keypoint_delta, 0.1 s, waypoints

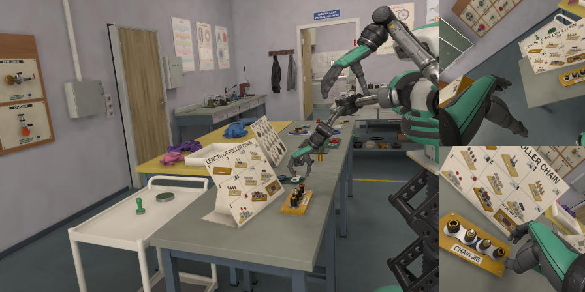R 319 475 1426, -2 100 -3, -91 0 41, 39, tips 15 20 124, 23 74 125, 6 74 125, -10 41 64, -21 39 58. L 370 97 1015, 0 100 0, 99 0 -17, 96, tips 15 12 123, 21 -106 124, 4 -106 125, -13 -107 122, -28 -104 102. Base. Camera 584, -2 22 98, 100 9 0

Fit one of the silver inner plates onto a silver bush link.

R499499500504500499496500502t500500500i500500500m500498500r500499502l500500502 L499501500501499500501500500 B500501500
